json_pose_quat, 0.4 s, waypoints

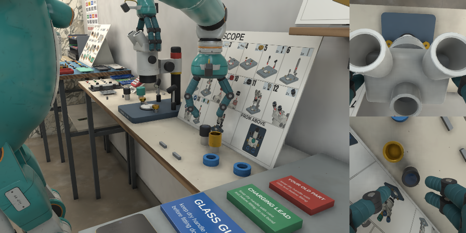R 449 -332 92, -1 -1 -100, -82 57 0, 44, tips 0 -31 145, 12 30 146, -12 30 147. L 427 -6 239, 0 0 -100, 2 100 0, 114, tips 0 66 146, 12 -65 147, -12 -65 147. Base. Camera 34 -898 305, 46 83 -31, 87 -49 0
{"right": {"position": [0.449, -0.332, 0.092], "rotation": [0.005, 0.465, -0.885, 0.002], "gripper": 0.044, "thumb": [0.000, -0.031, 0.145], "index": [0.012, 0.030, 0.146], "middle": [-0.012, 0.030, 0.147]}, "left": {"position": [0.427, -0.006, 0.239], "rotation": [0.001, -0.012, -1.000, 0.002], "gripper": 0.114, "thumb": [0.000, 0.066, 0.146], "index": [0.012, -0.065, 0.147], "middle": [-0.012, -0.065, 0.147]}, "base": [0.000, 0.000, 0.000]}

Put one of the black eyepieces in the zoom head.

{"left": {"position": [0.428, -0.005, 0.290], "rotation": [0.000, -0.012, -1.000, 0.002], "thumb": [0.000, 0.064, 0.146], "index": [0.012, -0.064, 0.147], "middle": [-0.012, -0.064, 0.147]}}
